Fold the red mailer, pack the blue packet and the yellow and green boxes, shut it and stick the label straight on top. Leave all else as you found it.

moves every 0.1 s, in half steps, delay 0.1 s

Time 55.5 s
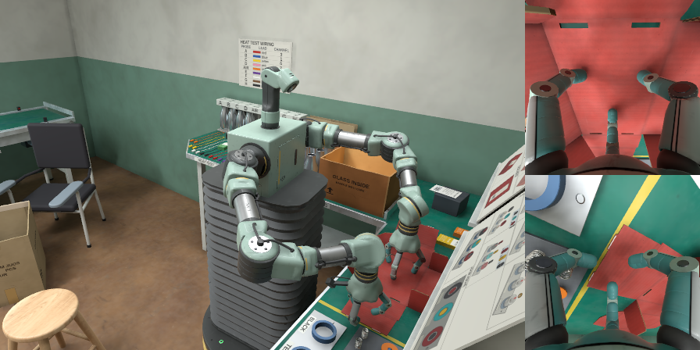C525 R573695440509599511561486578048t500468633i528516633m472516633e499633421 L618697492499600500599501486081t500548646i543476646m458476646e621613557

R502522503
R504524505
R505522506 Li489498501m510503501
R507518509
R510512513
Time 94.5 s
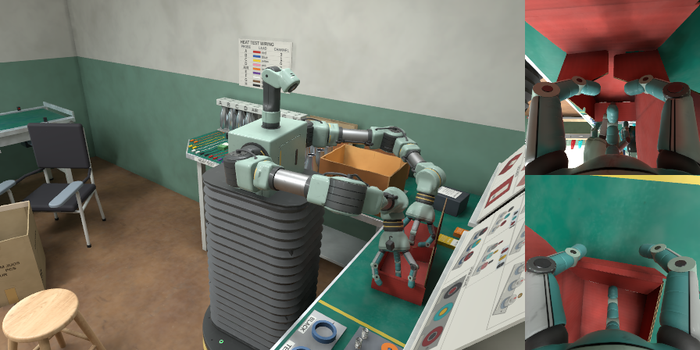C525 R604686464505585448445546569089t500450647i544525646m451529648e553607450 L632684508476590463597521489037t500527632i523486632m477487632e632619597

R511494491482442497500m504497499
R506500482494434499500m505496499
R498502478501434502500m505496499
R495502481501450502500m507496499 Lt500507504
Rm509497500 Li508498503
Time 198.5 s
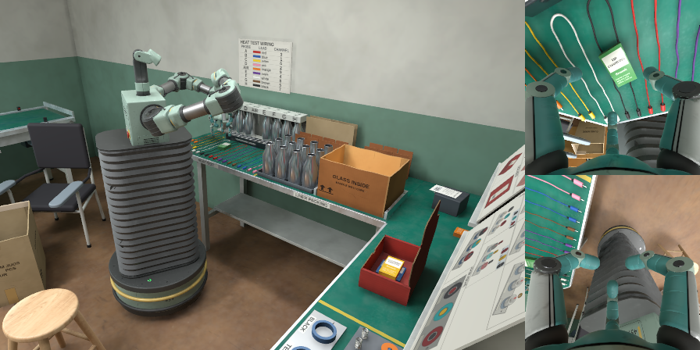C525 R453634677500600500429500430040t500472633i524514633m476514633e467583609 L440677790500600500588500453097t500557647i548472647m451472646e376603816

L504584502i498502500m503502500
L503582500t500497500i496502500m504503500
L502572499500502500500t500492499i490505499m509505499
L499562498t500499500i497501500m502501500
L498542497t500502500i503498500m497498500
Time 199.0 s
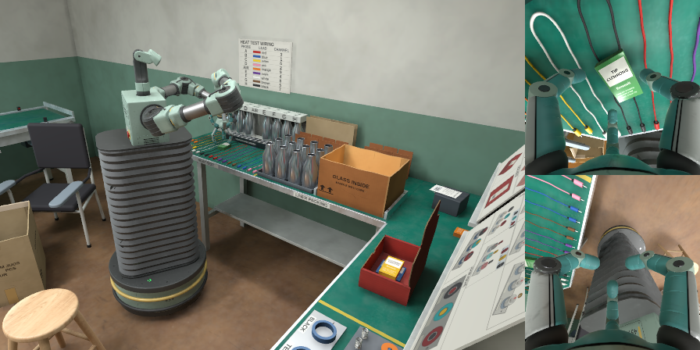C525 R453634678500600500429500430040t500472633i524514633m476514633e467583609 L441691791500600500588500453082t500550646i542475646m458476646e378610816

hold
L499506498t500502500i504498500
hold
hold
hold
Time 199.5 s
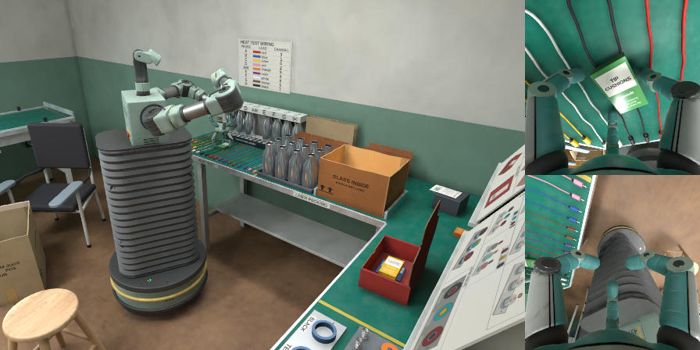C525 R453634677500600500429500430040t500472633i524514633m476514633e467583609 L440697790500600500588500452088t500552646i545474646m455474646e379614815

Lt500495500i496503500m505503500
hold
Lt500495500i496503500
Lt500495500i496502500m504503500
Lt500495500i496502500m504502500
Lt500495500i496502500m504502500
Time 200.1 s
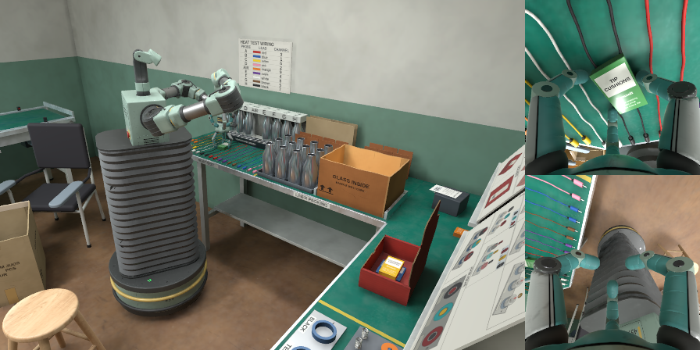C525 R453634677500600500429500430040t500472633i524514633m476514633e467583609 L441697790500600500588500452075t500545646i540477646m461477646e379614815

Lt500495500i496502500m504502500
Lt500499500i496502500m504502500
Lt500501500i496503500m500501500
Li496503500m499500500
L499498498i496503500
Li496503500
Li496503500
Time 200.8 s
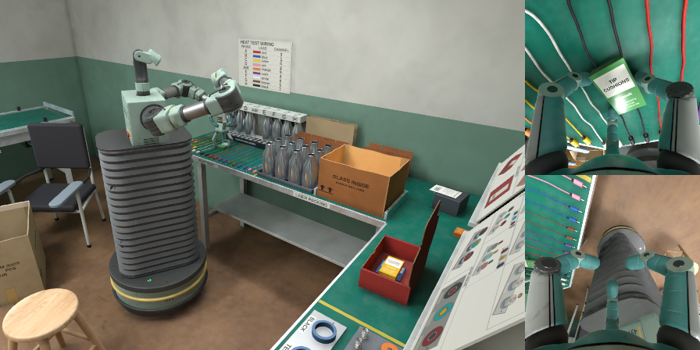C525 R453634677500600500429500430040t500472633i524514633m476514633e467583609 L440697790500600500588500452068t500544647i534480647m463479646e379614815

Lt500497500i497502499m503502500
Lt500492499i492505498m509505499
Lt500487498i488508496m514508497
Lt500488497i488509496m512508497
Lt500485497i490510497m509509497
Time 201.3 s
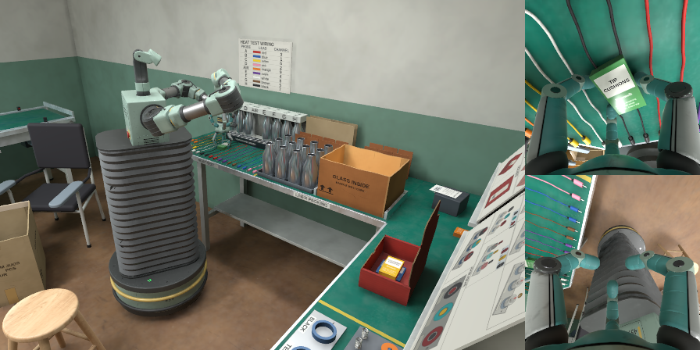C525 R453634677500600500429500430040t500472633i524514633m476514633e467583609 L441697790500600500588500452055t500542647i526481645m472481645e379614815

Li494510498m505509498
Lt500486497i496510498m503509498
Li497511498m502509499
hold
Li498512498m502509499
L499482498
L498454497500498500500m501510498
L489422486500492500500
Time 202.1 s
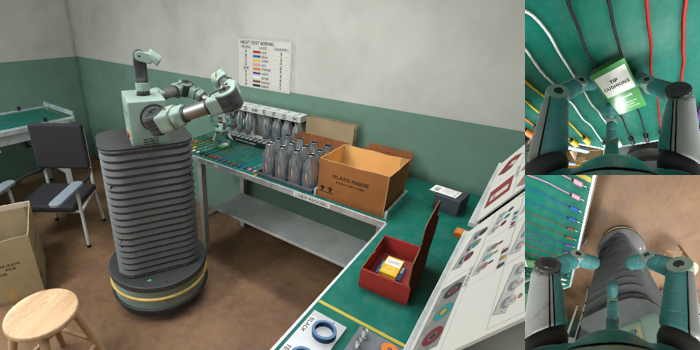C525 R453634677500600500429500430040t500472633i524514633m476514633e467583609 L441697790500600500588500452053t500542647i525483646m474482646e379614815

L476398463500482500500i499512498m500509499e484438502
L462386443500474500500e483436501
L454382429500468500500i499511498m499510499e482432499
L450380427500466500500e485442497
L450380425500466500500e489440493
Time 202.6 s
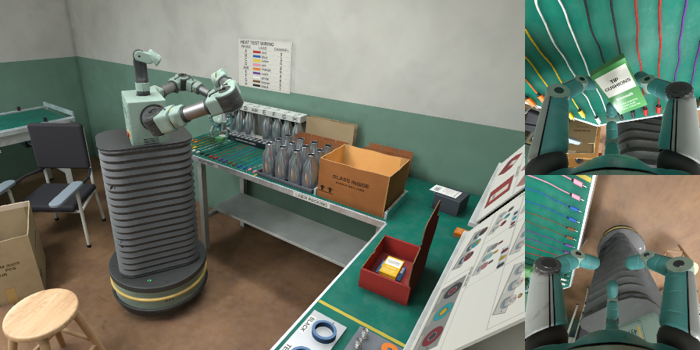C525 R453634677500600500429500430040t500472633i524514633m476514633e467583609 L436679783500600500593500463054t500543647i525484646m473483646e376603816

L450380425500466500500
L449382423500466500500
L449382423501464502500
L449382423500464503500
L449382423500464503500
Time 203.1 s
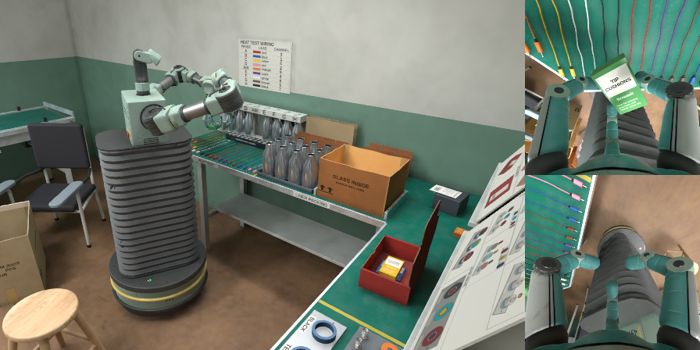C525 R453634677500600500429500430040t500472633i524514633m476514633e467583609 L427656769501600500599499485054t500544647i525484646m473484646e373591814

L450382425498466501500
L457402437498472501500
L470436460498482501500
L484468480
hold
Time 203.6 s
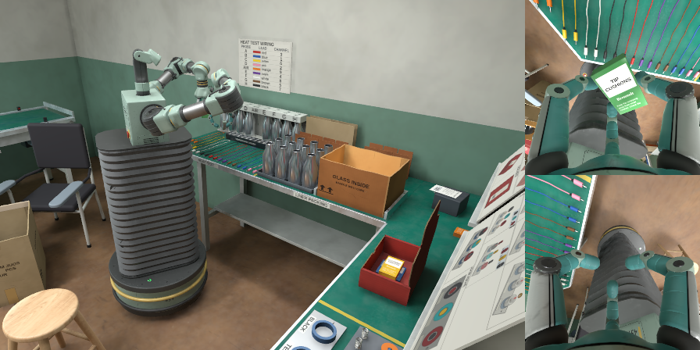C525 R453634677500600500429500430040t500472633i524514633m476514633e467583609 L418635755500600500600500507054t500544647i525484646m473484646e374579810

L499496498500498500500
hold
hold
hold
B502498498
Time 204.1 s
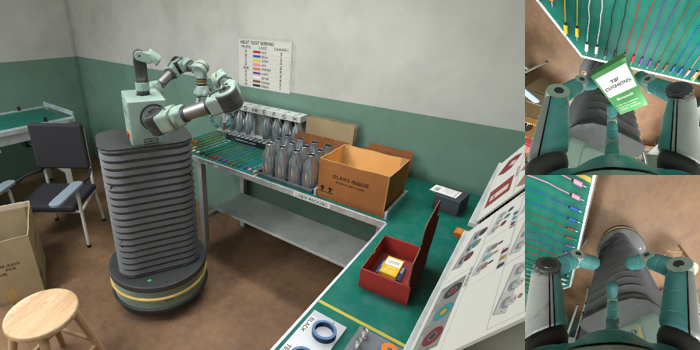C525 R453634677500600500429500430040t500472633i524514633m476514633e467583609 L418634755500600500600500509054t500544647i525484646m473484646e374579809

B506493492
B513485484
R503500495 L503498495 B520477475
B526469467
B532462459
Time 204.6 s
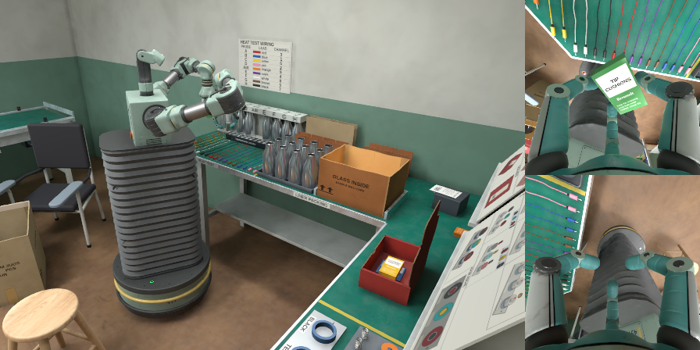C525 R463634666500600500424500435040t500472633i524514633m476514633e473583596 L433634746500600500600500502054t500544647i525484646m473484646e394579802

B536455454
B540451449
B542447445
B544445442
B544445442
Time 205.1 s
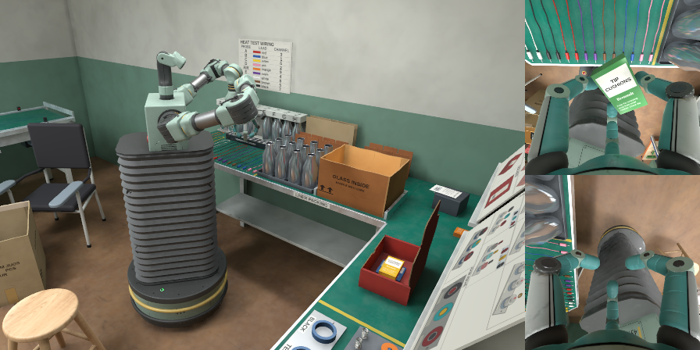C525 R485634634500600500414500448040t500472633i524514633m476514633e482583568 L469634717500600500599500485054t500544647i525484646m473484646e433579783

L498496497 B543446443
B542447445
B540450448
B536456453
B531462459
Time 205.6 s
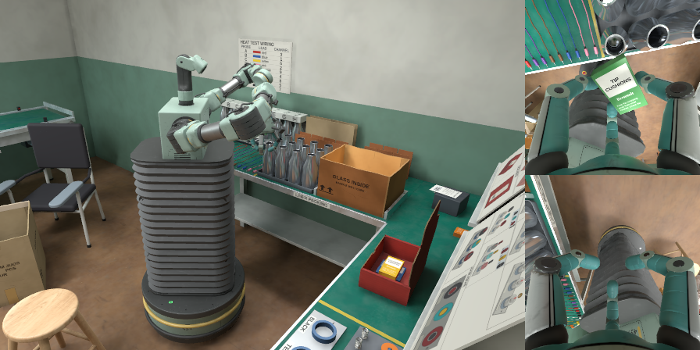C525 R504634591500600500406500466040t500472633i524514633m476514633e488583527 L504634676500600500594500466054t500544647i525484646m473484646e483579748

B526469466
B520476474
B513484483
B507492492
B505497496
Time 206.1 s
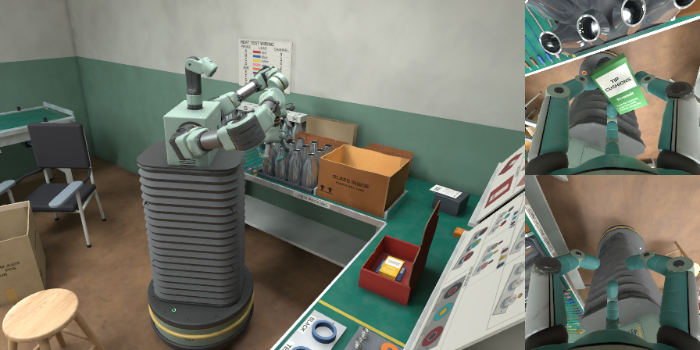C525 R510634569500600500403500476040t500472633i524514633m476514633e488583504 L519634653500600500590500457054t500544647i525484646m473484646e507579724

B508498493
B515495487
B524492480
B531489474
B537487468
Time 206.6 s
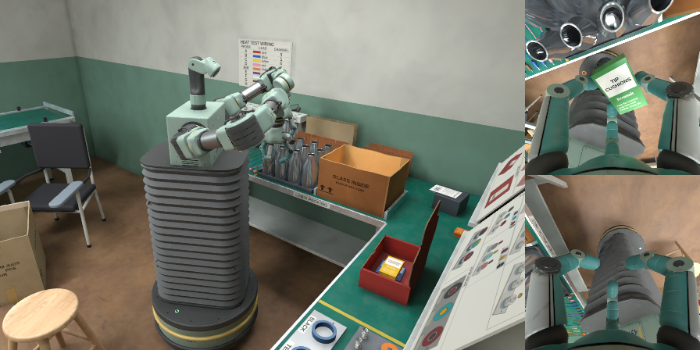C525 R514634563500600499402500480040t500472633i524514633m476514633e489583499 L527634647500600500588500453054t500544647i525484646m473484646e518579717

B542484463
B547482459
B551481456
B554480454
B556479452
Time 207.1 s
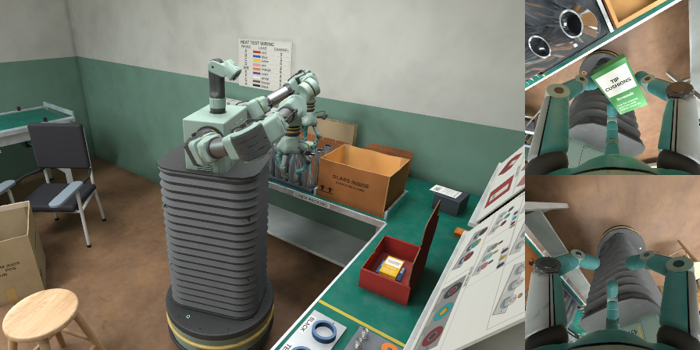C525 R527634538500600500400500494040t500472633i524514633m476514633e493583480 L552634620500600500581500441054t500544647i525484646m473484646e551579693

B556478451
B556479451
B555479452
B553480454
B550481456
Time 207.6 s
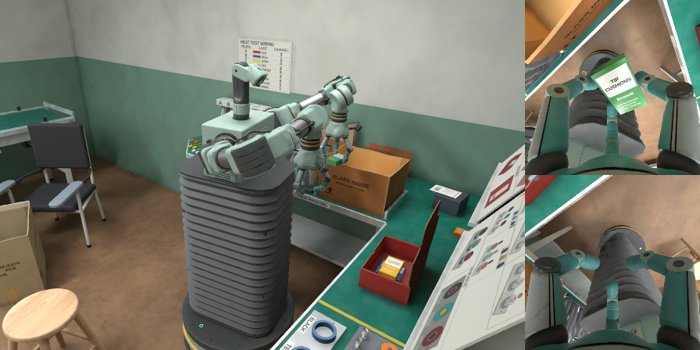C525 R539634506500600500401500512040t500472633i524514633m476514633e494583455 L577634582500600500569500428054t500544647i525484646m473484646e589579654

B546483460
B541485465
B535487470
B529490475
B522492481
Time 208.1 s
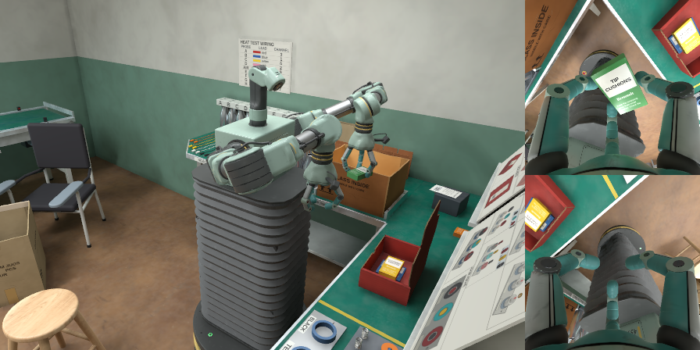C525 R543634481500600500403500525040t500472633i524514633m476514633e492583435 L591634551500600500559500419054t500544647i525484646m473484646e613579620

B514495488
B506498494
hold
hold
hold
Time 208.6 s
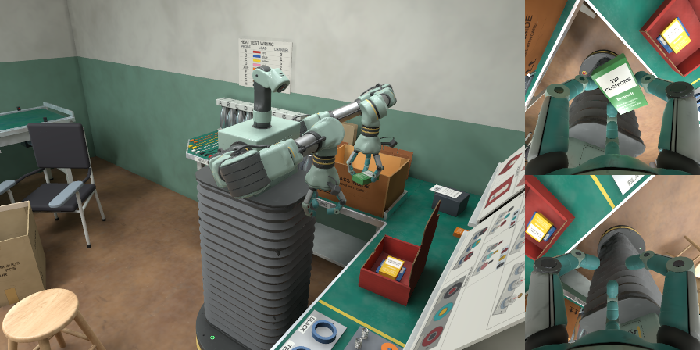C525 R543634476500600500404500528040t500472633i524514633m476514633e491583430 L593634544500600500556500417054t500544647i525484646m473484646e619579609

hold
hold
hold
hold
hold
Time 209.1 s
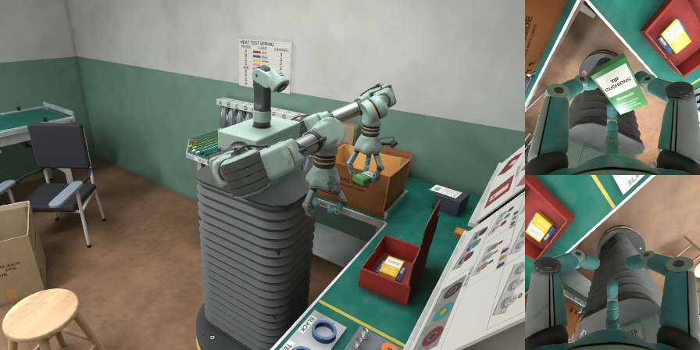C525 R543634475500600500404500528040t500472633i524514633m476514633e491583430 L593634544500600500556500417054t500544647i525484646m473484646e619579609

R497500502 L498500501
R498512501e503516500 L498512501e500516497
R500530500e503534500 L500530500e500534497
R498550501e503552500 L498548501e502552499
R498562501e503562498 L498562501e503562498
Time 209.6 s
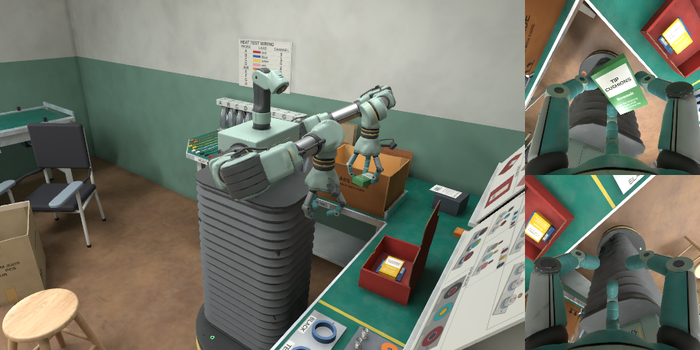C525 R543637476500600500404500528040t500472633i524514633m476514633e491584430 L593637544500600500556500417054t500544647i525484646m473484646e619580609

R498562501e503562498 L498562501e503562498
R498558501e502560499 L498558501e503560498
R498552501e503556500 L497552502e500556497
R497540502e500550503 L497540502e497550500
R497524502
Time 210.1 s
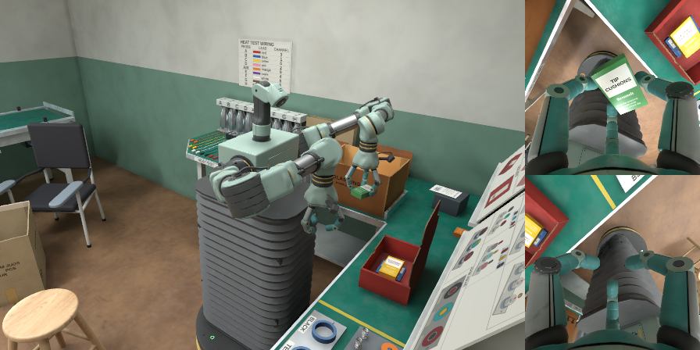C525 R543649475500600500404500528040t500472633i524514633m476514633e491596429 L593649544500600500556500417054t500544647i525484646m473484646e620592609

L498508501
R498500501
hold
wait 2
Rt500493506i507504506m494504506
Rt500479513i522512514m478512514
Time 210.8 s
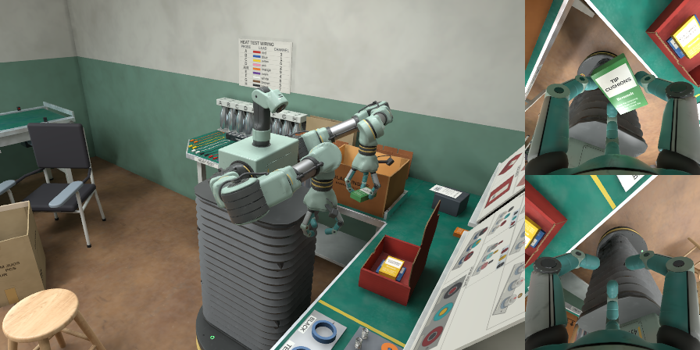C525 R543651476500600500404500528040t500472633i524514633m476514633e491600430 L593651544500600500556500417054t500544647i525484646m473484646e619596609

Rt500458514i534520514m466520514
Rt500460508i538522507m462522507
Rt500472501
Rt500485498i513508498m486508498
hold
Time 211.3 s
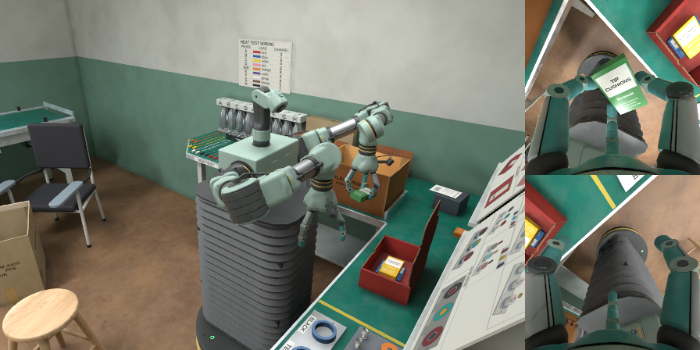C525 R543651476500600500404500528136t500425648i567539648m434538648e491600430 L593651544500600500556500417054t500544647i525484646m473484646e619596609

hold
R534492475499490493500t500506500i496498500m504498500 L507518464500492500500
R568488451499478483500t500513500i490494500m511494500 L518536427500484500500
R599484429498470476500i490494500 L526554395500480500500
R610484420499466473500t500509499i491494499m509495499 L532560383500476500500
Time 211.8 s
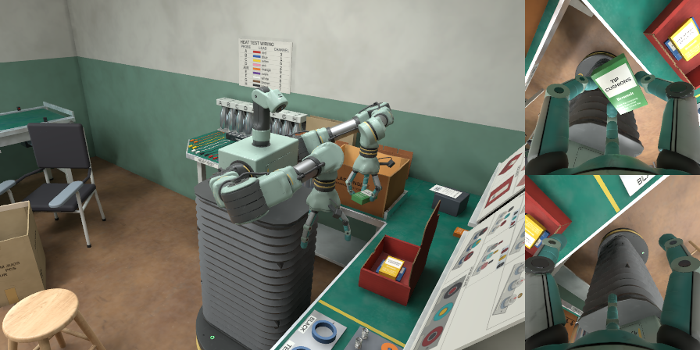C525 R547651473503600500403503524135t500425647i565538647m434538647e491600430 L594653540500600500559500419054t500544647i525484646m473484646e620597605

R613484417498464471500t500505499i491495499m509495499 L530562381500476500500
R613482420496464470500t500505500i491494500m509494500 L530560381499476498500
R614482422496464470500t500505500i490494500m510494500 L530560384499476498500
R615482423498462468500t500507500i489494500m511494500 L532560383499476498500
R618482424498462468500t500508500i490494500m510494500 L532562383499476498500
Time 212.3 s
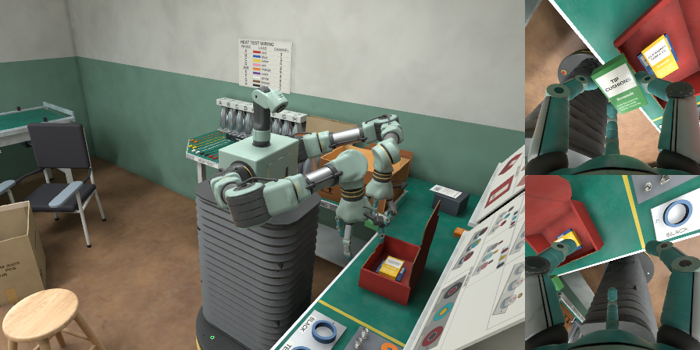C525 R570648457521598502402521500104t500437647i550529647m449529647e494603429 L601666517499600501571501430054t500544647i525484646m473484646e621604584

R620482430498462468500t500508500i490494500m510494500 L531564385499476498500
R624480444495460465500t500508500i490494500m510494500 L525574406499480498500
R622482464494458464500t500508500i490494500m510494500 L517580435497486500500
R590486482493468472500t500508500i490494500m510494500 L508580465497492500500
R553490496t500512500i489494500m510494500 L504568486
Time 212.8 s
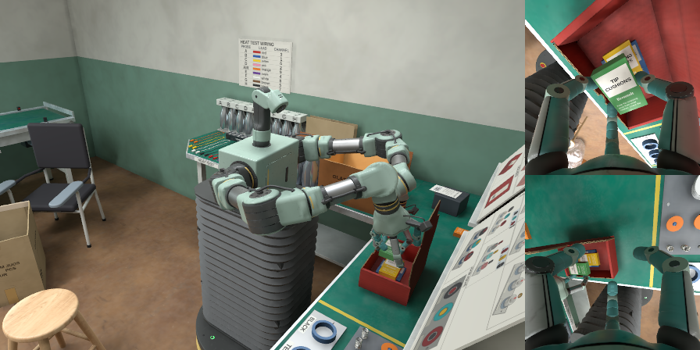C525 R597644443542590510414543472069t500451647i534519647m466520647e505608432 L607681495499600501581501441054t500544647i525484646m473484646e618616564

Rt500512500i495498500m505497500 L500544497
Rt500512500i495498500m505497500 L498522501
Rt500512500 L498506501499500498500
Rt500504499i492495498m508495498
Rt500502500i499499500m501499500
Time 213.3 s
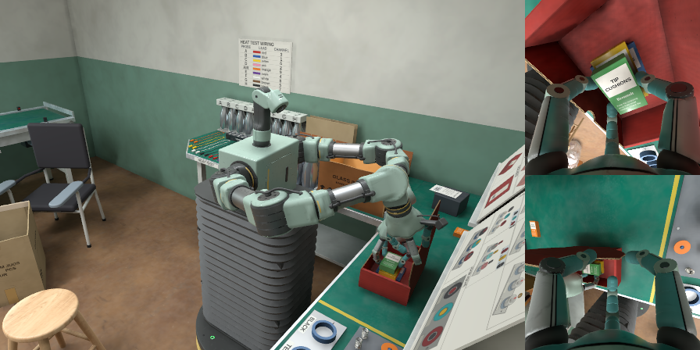C525 R602644443545588511418546466045t500467647i525515647m474515647e507609432 L607689494500600500582500442054t500544647i525484646m473484646e618620563

Rt500505499i495497498m505497498
Rt500513497i488493495m512493495
Rt500501500i500499500m501500500
R498496504t500497501i506503502m494504502
Rt500495502
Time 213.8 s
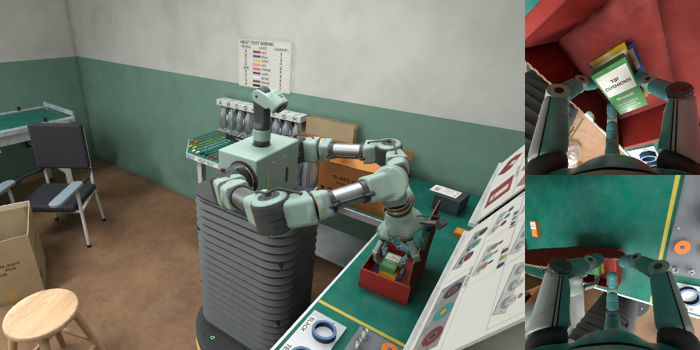C525 R602644443545588511418546467027t500475645i517510644m483510644e507609432 L607689494500600500582500442054t500544647i525484646m473484646e618620563

hold
hold
Lt500487498i499507499m499506499
Lt500496500i500503500m500502500
Lt500501500i501500500m499500500
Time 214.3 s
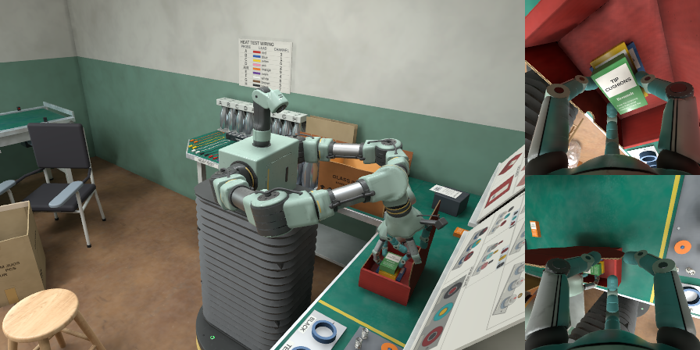C525 R602644443545588511418546467040t500472647i524513646m476514646e507609432 L607689494500600500582500442054t500544647i525484646m473483646e618620563

Lt500502500i502499500m498499500
Lt500503500i503499500m496499500
Lt500503500i505498500m495498500
Lt500505499i512494500m490495500
Lt500502500i511495501m491495501
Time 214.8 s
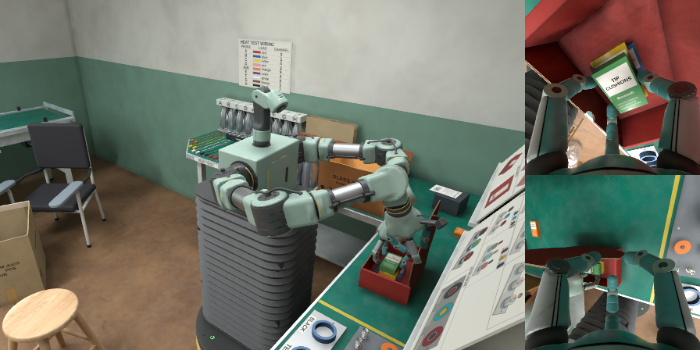C525 R602644443545588511418546467040t500472647i524513646m476514646e507609432 L607689494500600500582500442063t500549647i529482646m469481646e618620563

Lt500498500
Lt500495500i504499500
hold
Lm499500500
L498492504i501500500
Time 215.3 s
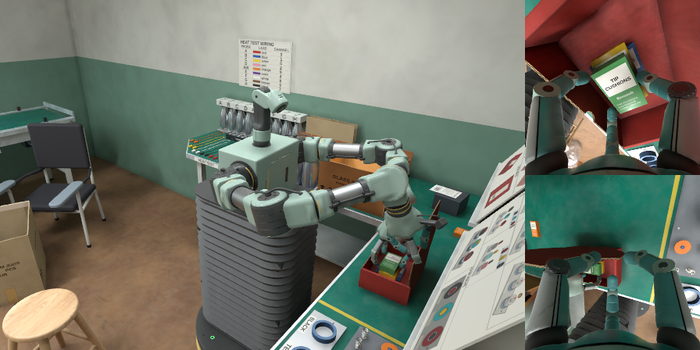C525 R602644443545588511418546467040t500472647i524513646m476514646e507609432 L607689494500600500582500442075t500547647i539477646m461477647e618620563

L498464504
L501432504
L509408511496508498500
L516406520492514496500
L516432520
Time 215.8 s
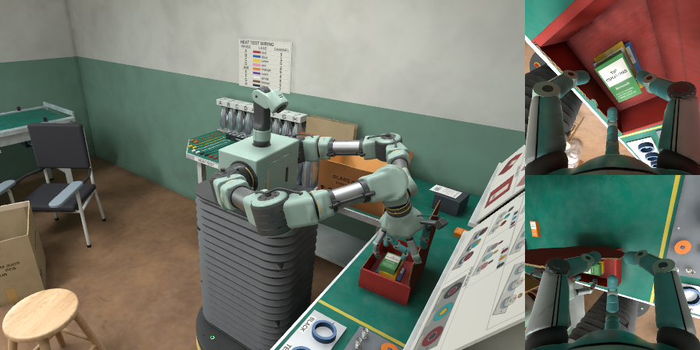C525 R602644443545588511418546467040t500472647i524513646m476514646e507609432 L608679494500600499581499441075t500546647i539477646m461477647e618615564

L511460514496508498500
L503484507
hold
hold
hold
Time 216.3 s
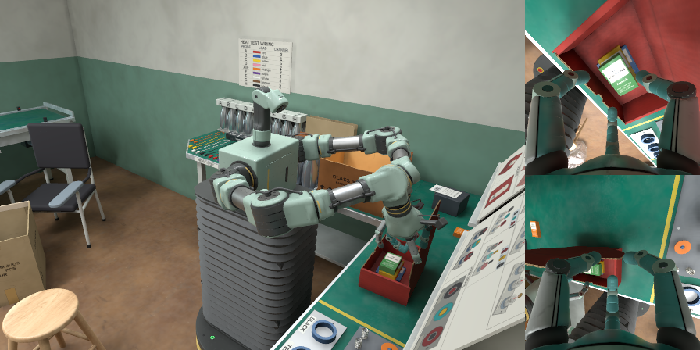C525 R602644443545588511418546467040t500472647i524513646m476514646e507609432 L610673496502600497578497437075t500546647i539477646m461477647e618610568

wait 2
L526474526489520493500t500492500i493504500m507504500
L553450550480538488500t500488500i490506500m510506500
L577428571472554481500t500488500i490506500m510506500
R499496506500500500500 L585422581469560481500t500488500i490506500m510506500
L588418578468562479500t500494498i493504498m507504498
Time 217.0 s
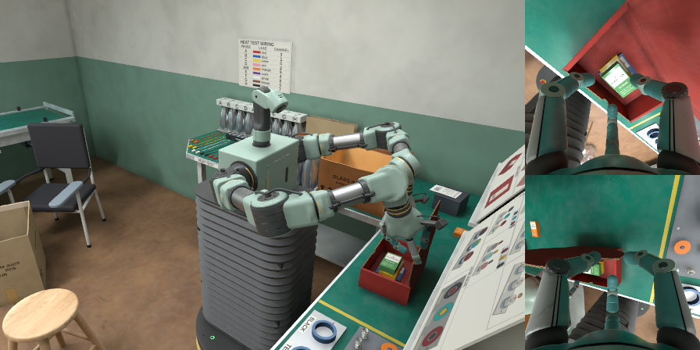C525 R602644443546588511418546467040t500472647i524513646m476514646e507609432 L618666503506599486564485424052t500534647i530483646m470483647e622606585

L593420572468564479500t500497500i498501500m502502500
L599420557470564478500t500496499i496502499m505503499
L606422540470566478500t500488497i486508495m514508495
L612426513475566479500t500498499i497502499m504502499
L611436491479562481500t500503502i503498502m497498502
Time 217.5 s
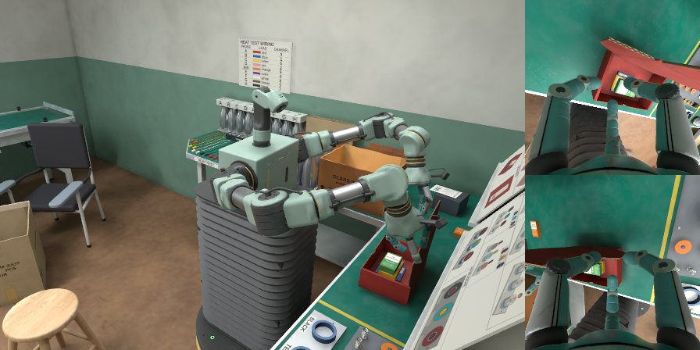C525 R602643444545588511418546467040t500472647i524513646m476514646e507609432 L637650514508592462523461411026t500522644i518490644m482490644e623606606

L582456484486544486500
hold
L513488494496510495500t500501500
hold
hold
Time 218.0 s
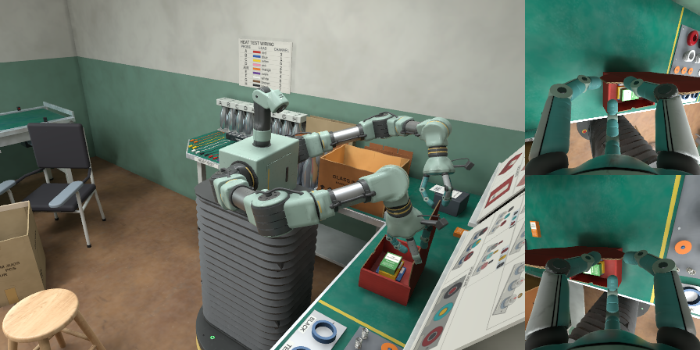C525 R602644444545588511418546467040t500472647i524513646m476514646e507609432 L650644512505589454499454411039t500528647i524486647m477486647e624607604

L498496501
hold
R500502503t500502500i499500500m502499500 L499502498t500499500i499500500m501501500
R507524509t500504499i495497499m505497499 L495526491500502500500t500496499i495503498m506503498
R515550516500502500500t500501500i499500500m502499500 L492552481499504498500t500499500i499500500m501501500
R522568521t500505498i495497498m505497498 L490568472t500499500i500501500
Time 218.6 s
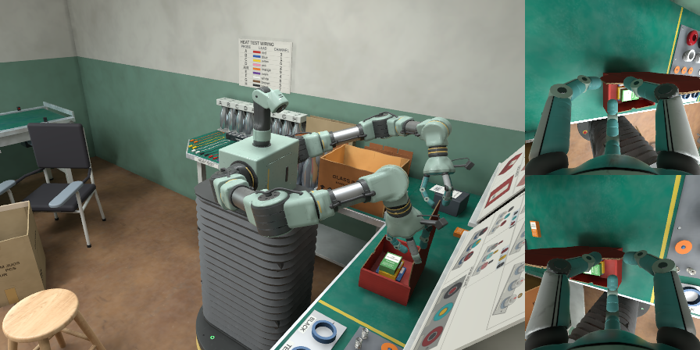C525 R602644444545588511418546467036t500474646i523513646m477513646e507609432 L650644511505588454498454411036t500527646i523487646m478487647e624607604

R522570518t500499501i501501501m499501501 L490570472i501500501
R516550513t500499501 L491548479m499499500
hold
Rt500499500
hold
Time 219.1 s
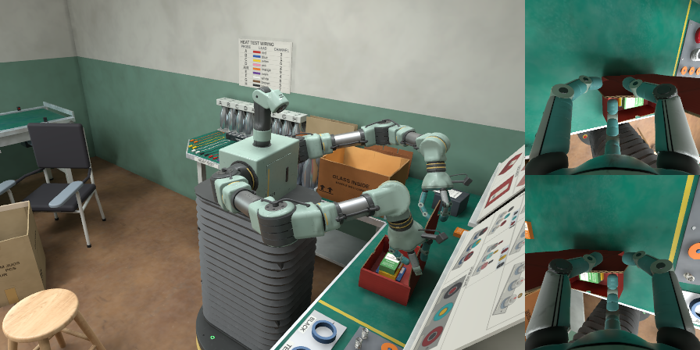C525 R606656447545589511417546467035t500474647i522513647m478513647e510616432 L649656507504588453496453412035t500526646i523487647m478487647e625613602

hold
R498498501
hold
L498498501
hold
R497498500
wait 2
Rt500505500i495497500m504497500 Lt500495500i496502500m504503500
hold
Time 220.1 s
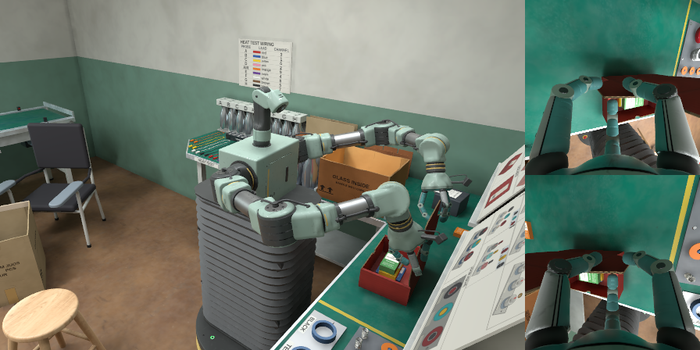C525 R606656447545588511418546467036t500474647i522513647m478513647e510616432 L649656507505588453496453412035t500526646i522487647m478487647e625613601

Rt500505500i495497500m505497500 Lt500495500i495502500m504502500
Rt500505500i495497500m505497500 Lt500495500i495503500m505502500
Rt500505500i495497500m505497500 Lt500495500i496503500m504502500
Rt500505500i495497500m505497500 Lt500495500i495503500m504503500
Rt500505500i495497500m505497500 Lt500495500i495503500m504503500
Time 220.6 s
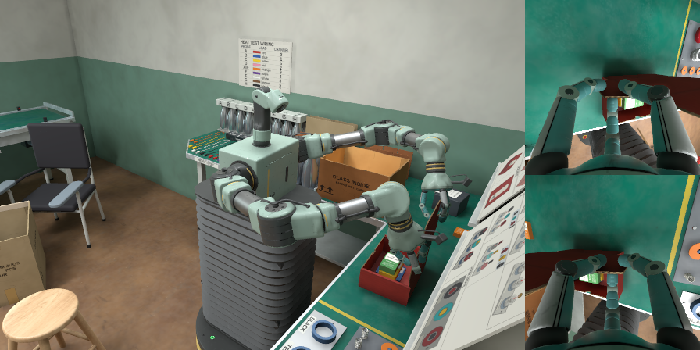C525 R606656447545588511418546467020t500482647i515509647m484509647e510616432 L649656507505588453496453412020t500518646i516491647m484490647e625613601

Rt500505500i495497500m505497500 Lt500495500i495503500m504503500
Rt500505500i495497500m505497500 Lt500495500i495503500m505502500
Rt500505500i495497499m506497499 Lt500495500i495503500m505502500
Rt500505500i494497499m501500499 Lt500495500i495503500m505503500
Rt500506500 Lt500495499i494503499m500500499
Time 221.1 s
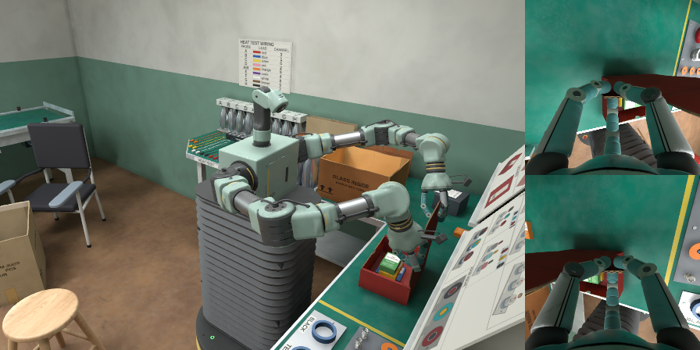C525 R606656447545588511418546467007t500489647i509505648m490506648e510616432 L649656507505588453496453412006t500511647i509495647m489494647e625613601

Rt500503499i497499499m504498498 Lt500497499i497501499m503502498
Rt500507496i491495494m512493494 Lt500493496i491505494m511506494
Rt500512492i484491488m520489488 Lt500488493i484509489m519511489
Rt500516490i479488484m524486484 Lt500484490i480511485m523513485
Ri480489485
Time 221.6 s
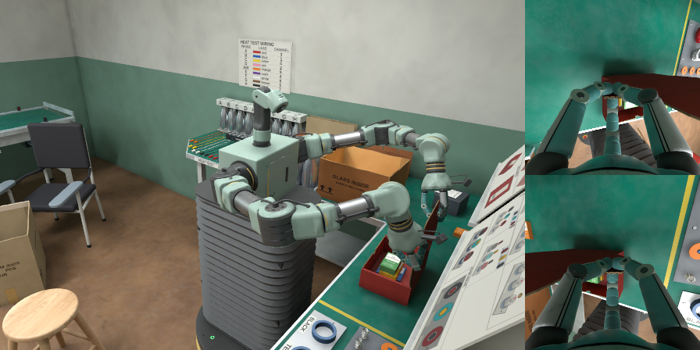C525 R606656447545588511417546467001t500493647i506503647m490506647e510616432 L649656507505588453496453412001t500508646i506497646m490494647e625613601

Rm522487485
hold
hold
R494496505500526500500 L493498503501474502500
R487496510501550502500 L486498508501452502500
R482496517504562502500 L479496512501438504500
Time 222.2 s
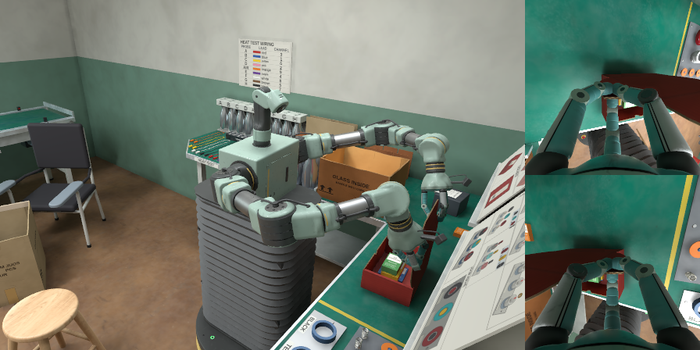C525 R606657447545589508416546472000t500493646i506502646m491505647e510616432 L649656507507588454501454411000t500507646i506498646m491495647e625613601

R478496520507562499500 L473496514498438507500
R470500529514566499500 L463500517494434512500
R463504537522572495500 L452506520489428519500m520513486
R461508544529576492500i479491485m520487486 L445508521484424525500
R463512550534576491500 L441510519480422529500i479509485
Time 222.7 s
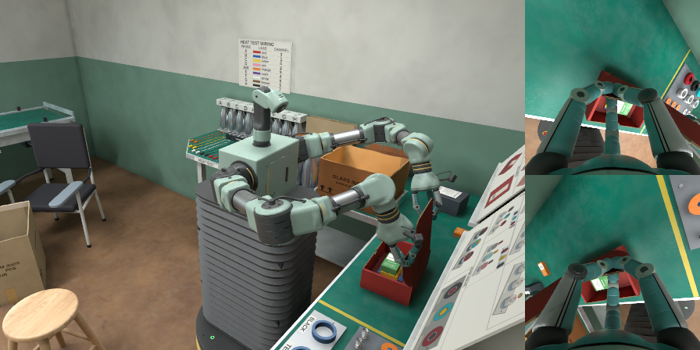C525 R601657451546588495413547516000t500493646i507501646m492506647e508614431 L643657510520588458543453423000t500507646i507499646m492494646e625611605

R470512549535574490500 L443512512478424530500
R477512549535572490500 L445512505478426530500m518513487
R486512547532572489500 L449512497478428527500
R493512546530572489500 L454512491480428526500m519513486
R501512546528572488500 L458512485480428523500i480510486e503508469
